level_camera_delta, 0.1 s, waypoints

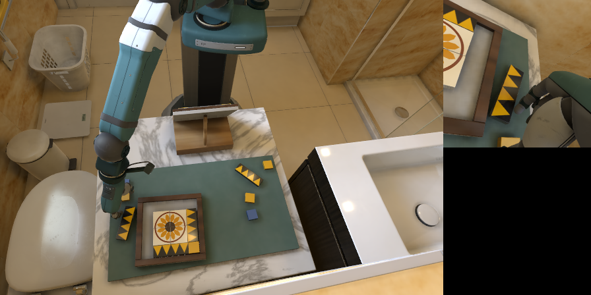R -216 781 242, 9 97 22, -36 23 -90, 35, tips 15 12 124, 15 81 125, 7 44 74. Base. Camera 822, 8 87 49, 100 -9 0

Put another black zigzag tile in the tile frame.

R500484500498495503526t500480500i500520500m500500500 B500500500
